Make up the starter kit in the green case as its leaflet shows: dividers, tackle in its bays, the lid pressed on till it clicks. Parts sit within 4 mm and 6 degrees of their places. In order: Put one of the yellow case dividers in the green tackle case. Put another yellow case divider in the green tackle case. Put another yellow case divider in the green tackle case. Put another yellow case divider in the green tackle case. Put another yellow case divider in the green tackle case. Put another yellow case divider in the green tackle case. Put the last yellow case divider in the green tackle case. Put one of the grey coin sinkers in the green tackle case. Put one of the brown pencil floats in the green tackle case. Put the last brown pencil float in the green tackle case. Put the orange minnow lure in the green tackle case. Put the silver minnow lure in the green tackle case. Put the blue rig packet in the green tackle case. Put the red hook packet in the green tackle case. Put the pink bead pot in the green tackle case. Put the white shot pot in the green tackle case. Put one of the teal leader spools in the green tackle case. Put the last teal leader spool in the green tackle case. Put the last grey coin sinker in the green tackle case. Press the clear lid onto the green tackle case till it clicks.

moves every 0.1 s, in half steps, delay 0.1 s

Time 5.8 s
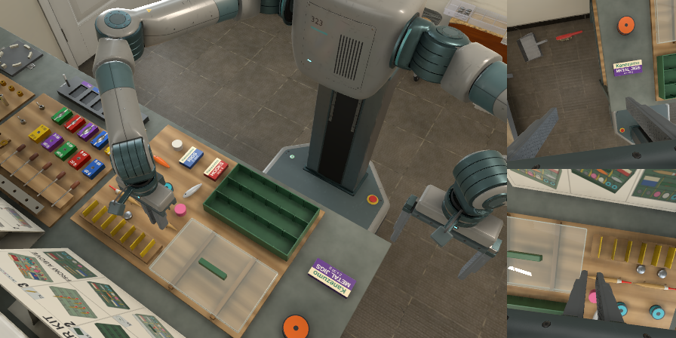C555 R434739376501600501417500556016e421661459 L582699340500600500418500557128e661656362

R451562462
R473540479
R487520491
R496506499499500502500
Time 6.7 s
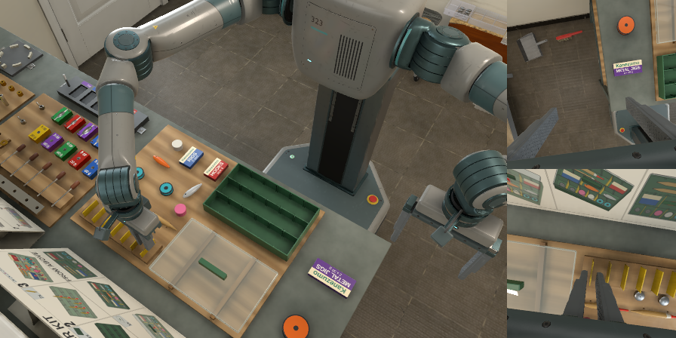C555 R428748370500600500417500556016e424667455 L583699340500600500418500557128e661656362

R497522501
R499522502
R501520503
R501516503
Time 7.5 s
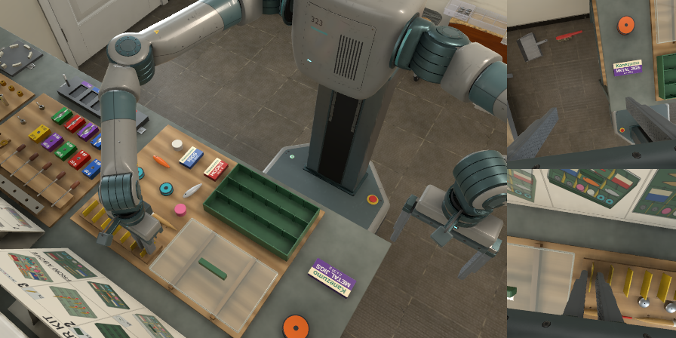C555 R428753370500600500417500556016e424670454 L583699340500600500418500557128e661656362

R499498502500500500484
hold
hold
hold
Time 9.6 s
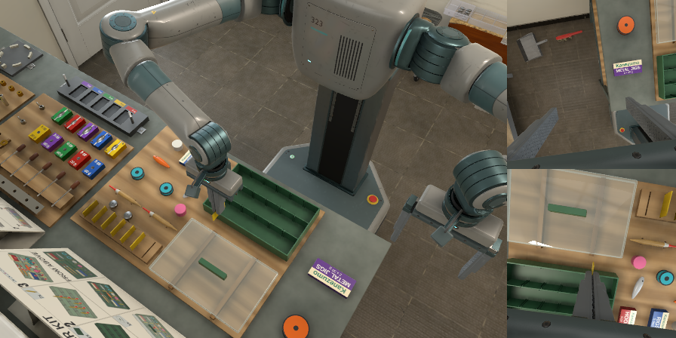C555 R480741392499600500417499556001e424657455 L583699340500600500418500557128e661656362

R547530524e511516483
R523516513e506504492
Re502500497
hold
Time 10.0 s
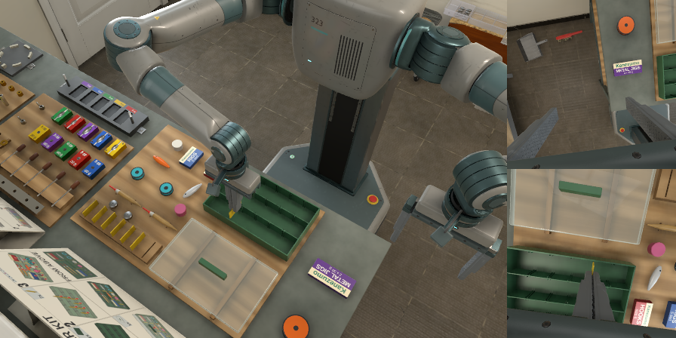C555 R484744394500600500417500556001e426658453 L582699340500600500418500557128e661656362

hold
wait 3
R499502502
R499504502
R499508502
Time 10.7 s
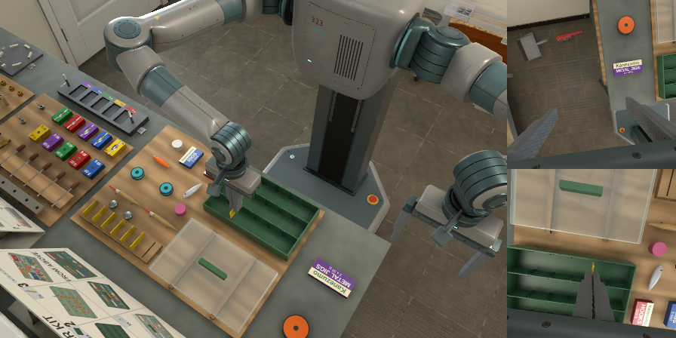C555 R484744394500600500417500556001e426659453 L583699340500600500418500557128e661656362

R499510502
R499514502
R499514502
R501514503
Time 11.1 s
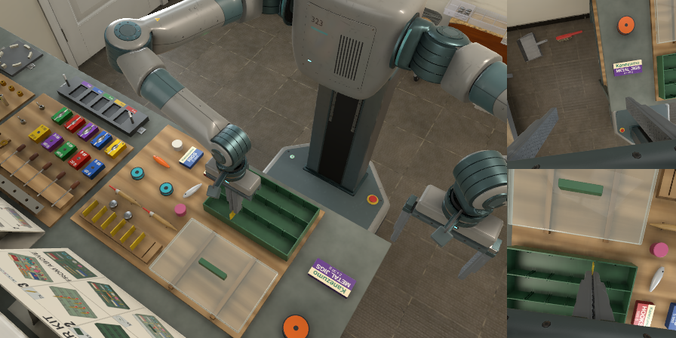C555 R484746394500600500417500556001e426660453 L583699340500600500418500557128e661656362

R501512503
R501512503
R499512502
R499514502
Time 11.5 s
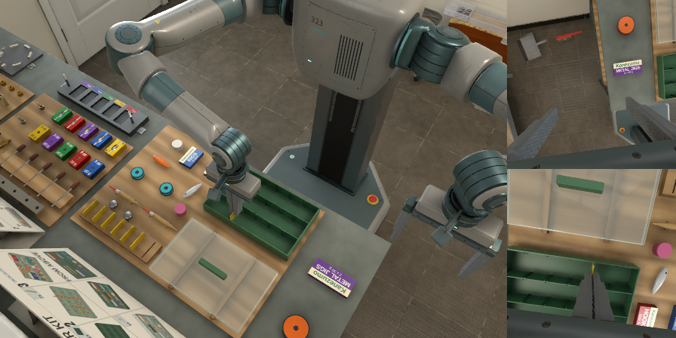C555 R484749394500600500417500556001e426662453 L583699340500600500418500557128e661656362

R499514502
R501514503
R501512503
R501514503
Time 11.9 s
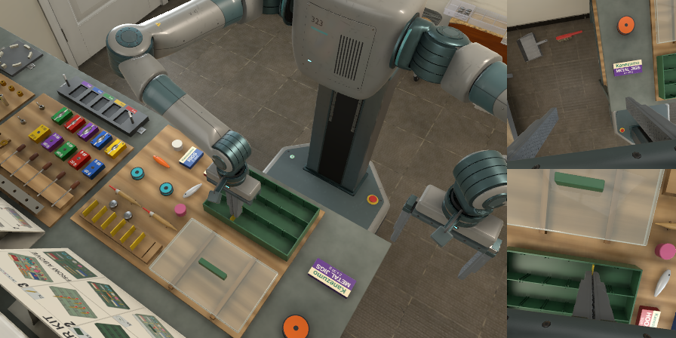C555 R484751394500600500417500556001e426663452 L583699340500600500418500557128e661656362

R501512503
hold
R499504502
hold
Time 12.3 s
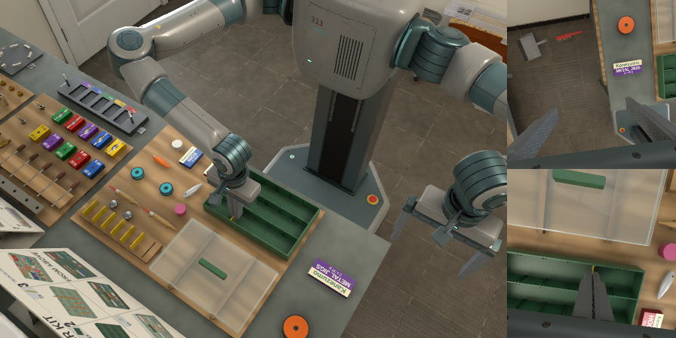C555 R484753394500600500417500556001e426664452 L583699340500600500418500557128e661656362

hold
R498500503500500500513
hold
hold
R501498503
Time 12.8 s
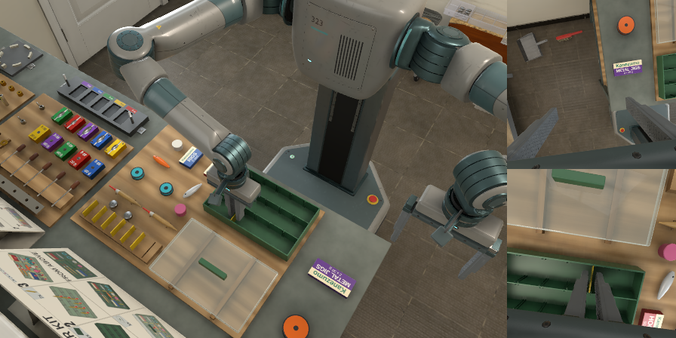C555 R484753394500600500417500556014e426665452 L583699340500600500418500557128e661656362

R501486503
R501464503
R485448497
R456446490
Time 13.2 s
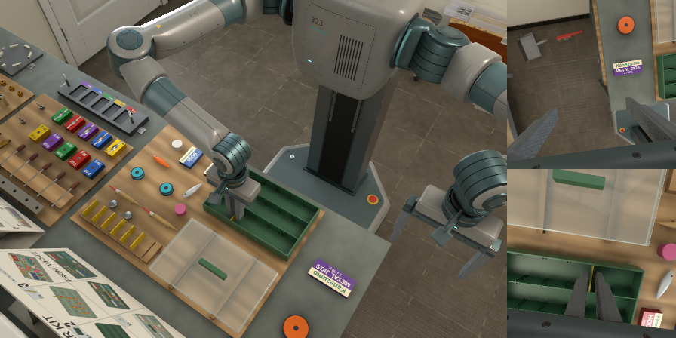C555 R484749393500600500417500556014e426662453 L583699340500600500418500557128e661656362

R424454480
R398466473
R383478470500500500503
R377486468e479500527
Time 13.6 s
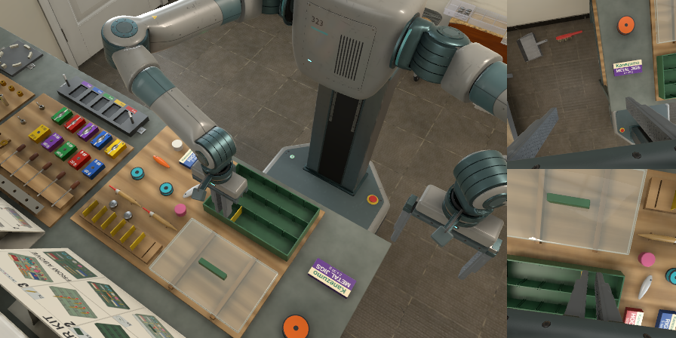C555 R471743390500600500417500556014e422660458 L583699340500600500418500557128e661656362

R375492467e483500525
R376496465
R374500466
R374502466
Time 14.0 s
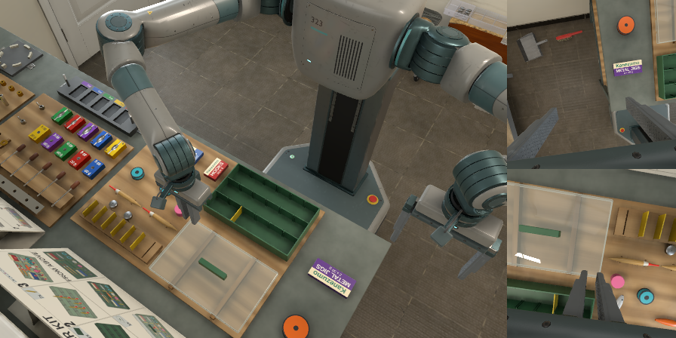C555 R448742383500600501417500556017e419660462 L583699340500600500418500557128e661657362

R375508467
R375514467
R389520471
R412526477
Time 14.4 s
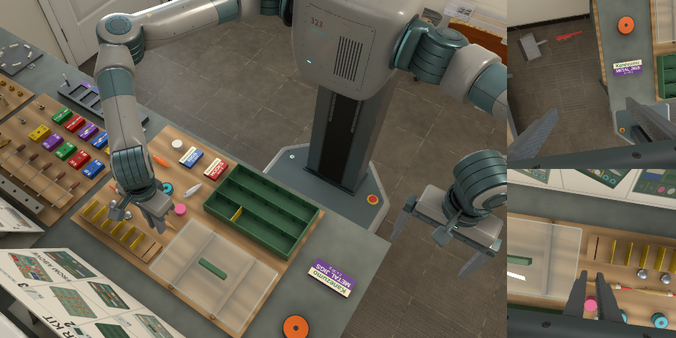C555 R428744377501600501417500556017e419664461 L582699340500600500418500557128e661657362

R442524485
R471516493
hold
hold
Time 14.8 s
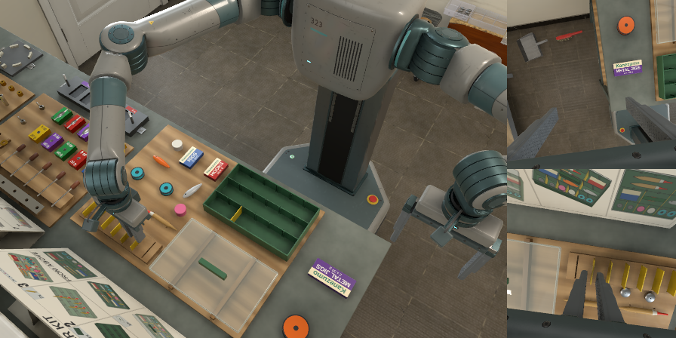C555 R421748375500600500417500556017e420667460 L583699340500600500418500557128e661657362

hold
hold
hold
R499508502
R497516501
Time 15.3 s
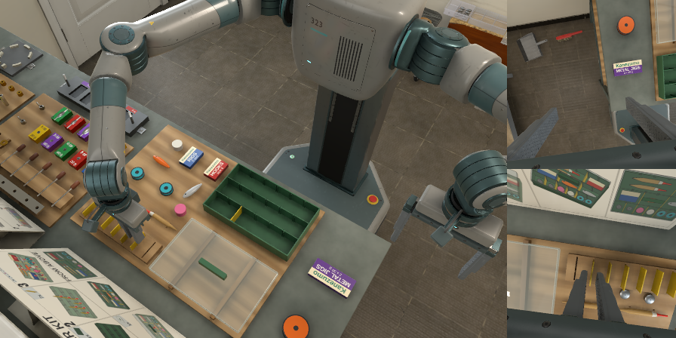C555 R421748375500600500417500556017e420667460 L583699340500600500418500557128e661657362

R499522502
R499522502
R501520503
R501516503
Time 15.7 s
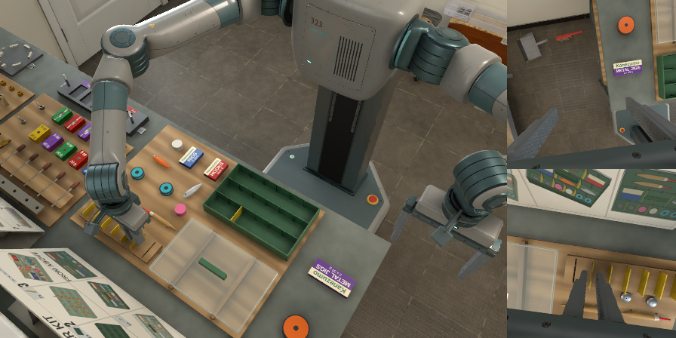C555 R420752375500600500417500556017e421669459 L583699340500600500418500557128e661657362

hold
hold
hold
hold
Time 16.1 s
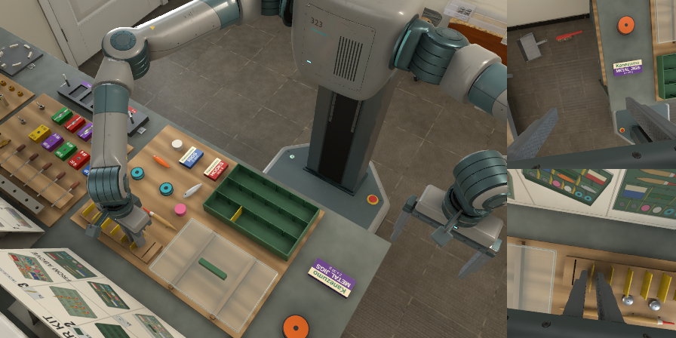C555 R421753375500600500417500556017e421670459 L583699340500600500418500557128e661657362

R498498503498502499483
hold
hold
R501498503500500500500
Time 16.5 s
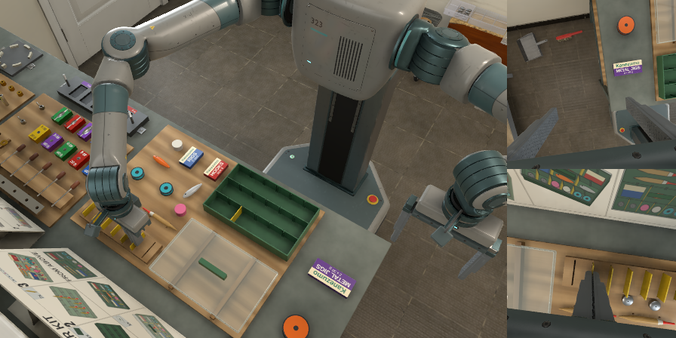C555 R420753375500600500418500557001e421670459 L583699340500600500418500557128e661657362

R501492503
R501478503
R501460503
R501444503
R516436508
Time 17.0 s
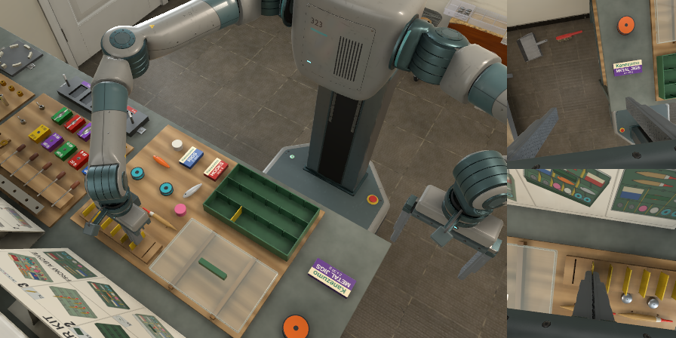C555 R420748375500600500418500557001e420667460 L583699340500600500418500557128e661657362

R542440521
R571452533
R595466545
R611476550
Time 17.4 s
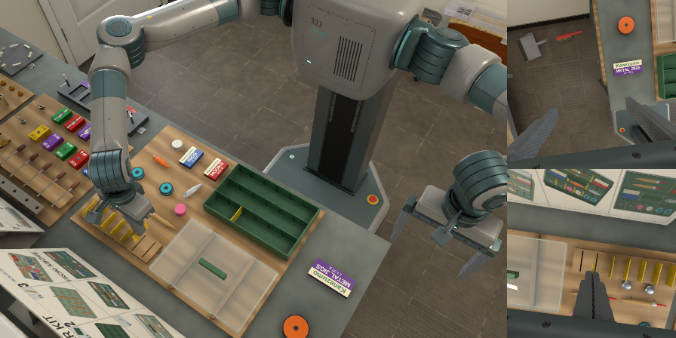C555 R428741378500600500418500557001e418662463 L583699340500600500418500557128e661657362

R616482554
R620488554e499480504
R622492555
R622496555
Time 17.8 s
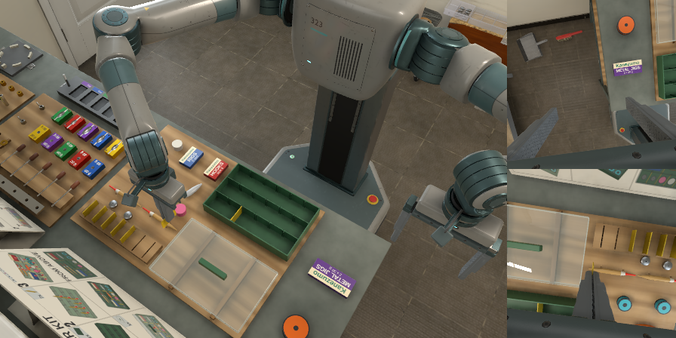C555 R450738387499600499418500557001e417658465 L583699340500600500418500557128e661657362

R622498555
R622502555
R620504554
R620508554e526494465
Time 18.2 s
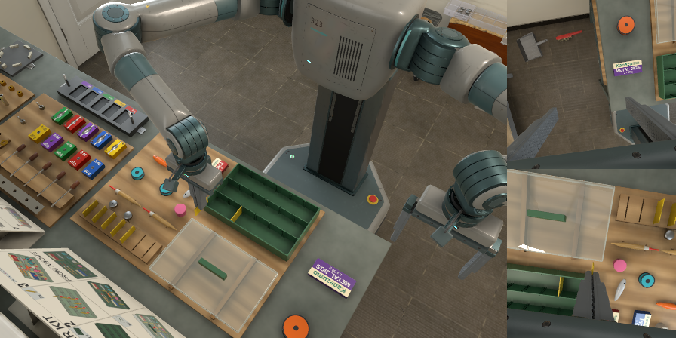C555 R467738394499600499418500557001e419656463 L583699340500600500418500557128e661657362

R620512554
R608520548
R587528539
R556530528
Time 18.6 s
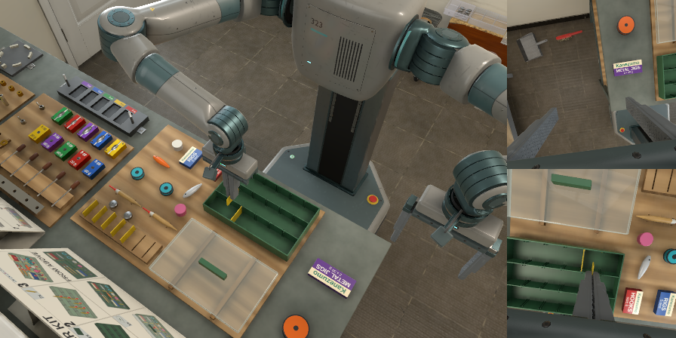C555 R486740402499600500418500557001e424656456 L583699340500600500418500557128e661657362

R530520516
hold
hold
hold
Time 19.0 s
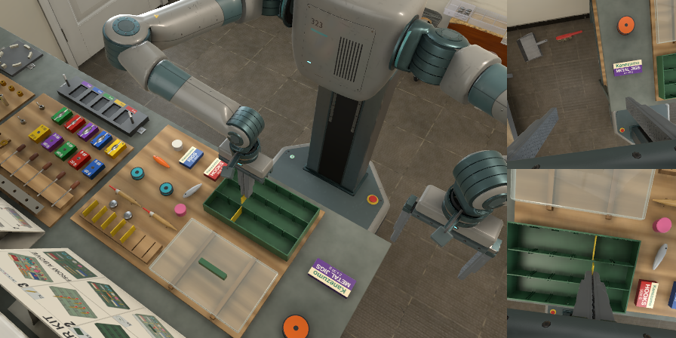C555 R491744405500600500418500557001e425658455 L582699340500600500418500557128e661657362

hold
hold
R501502503
R501504503
R501508503
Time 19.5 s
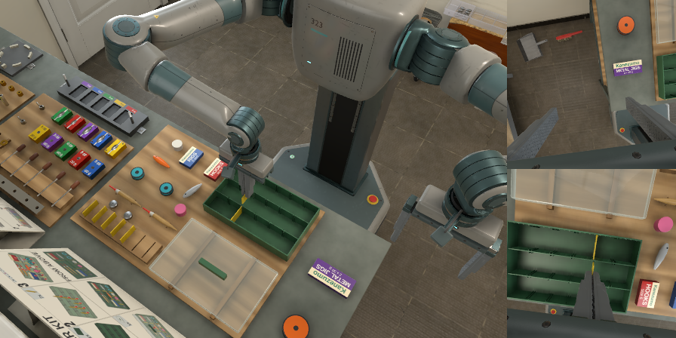C555 R492744405500600500418500557001e425658454 L583699340500600500418500557128e661657362

R501510503
R501514503
R498514503
R498514503
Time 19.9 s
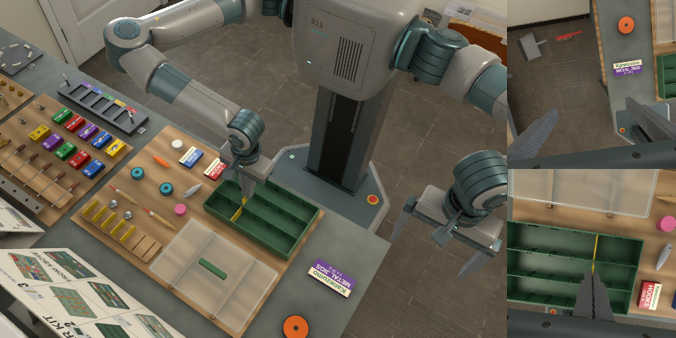C555 R492746405500600500418500557001e425660454 L583699340500600500418500557128e661657362

R499512502
R501512503
R501512503
R501514503
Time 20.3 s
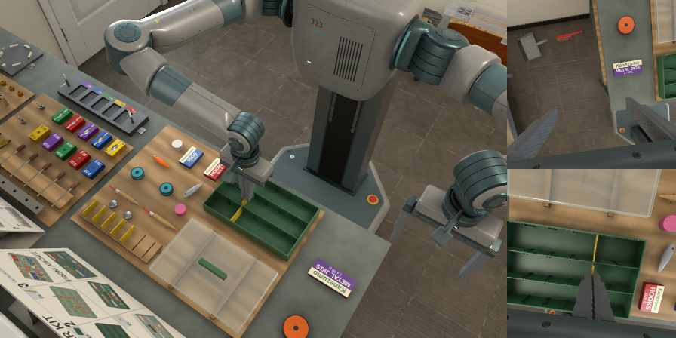C555 R492749405500600500418500557001e425662454 L583699340500600500418500557128e661657362

R501514503
R499514502
R499512502
R499512502
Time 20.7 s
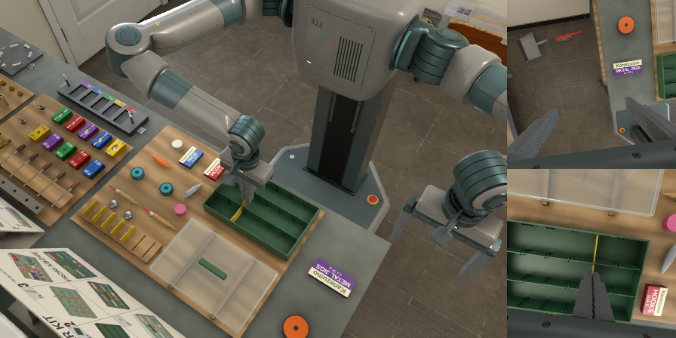C555 R492752405500600500418500557001e425663454 L583699340500600500418500557128e661657362

R501512503
hold
R501504503
hold
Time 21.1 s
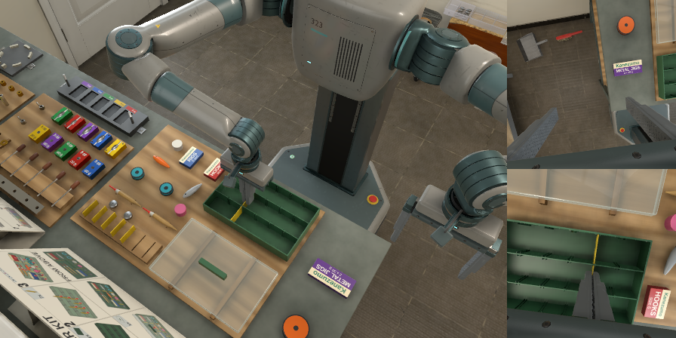C555 R492753405500600500418500557001e425664453 L583699340500600500418500557128e661657362

hold
hold
R499500502500498500513
hold
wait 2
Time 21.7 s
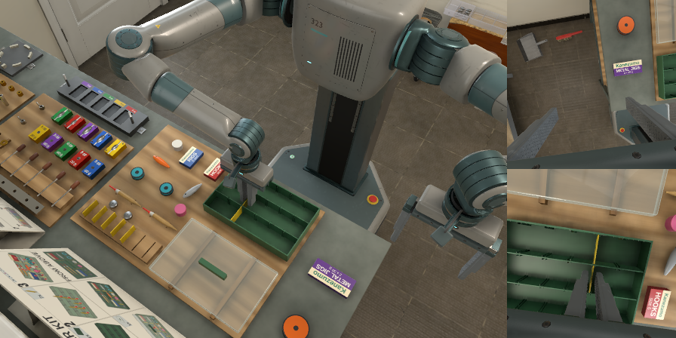C555 R492753405500600500417500556014e425665453 L583699340500600500418500557128e661657362

R499486504
R499466504
R482450498
R453448488
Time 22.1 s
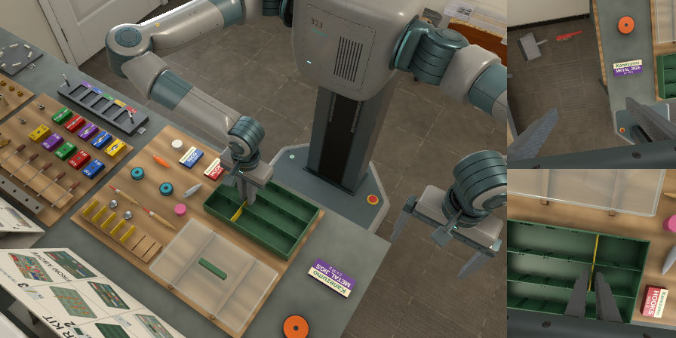C555 R491749405500600500417500556014e425662454 L583699340500600500418500557128e661657362

R419454477
R391468468e465482549
R377478464500500500503e469486547
R370486461
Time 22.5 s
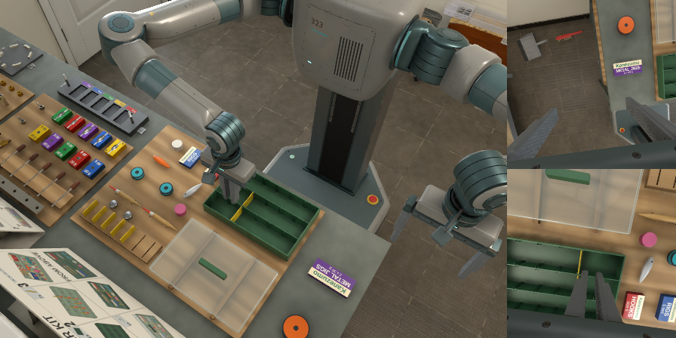C555 R476743400500600500417500556015e420659462 L582699340500600500418500557128e661657362

R369490463
R369492463
R367496461499502502500
R367500461
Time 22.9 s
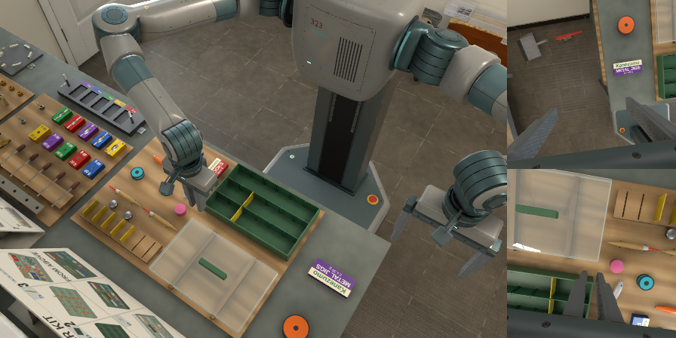C555 R454742393500600501417500556017e416659467 L583699340500600500418500557128e661657362

R367502461
R367504461
R367508461
R369514463e510520478
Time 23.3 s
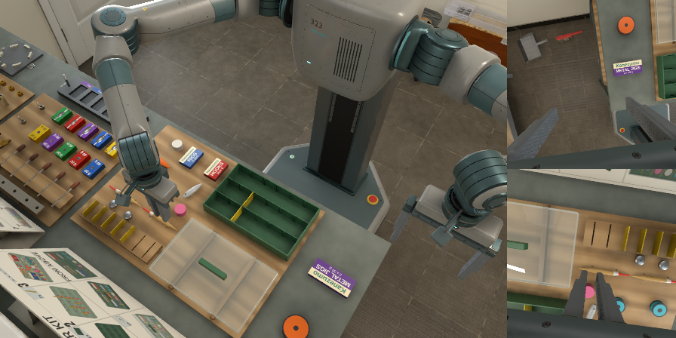C555 R429743385501600501418500557017e415662469 L583699340500600500418500557128e661657362

R384520465e514520476
R405526473
R437524482
R467516492
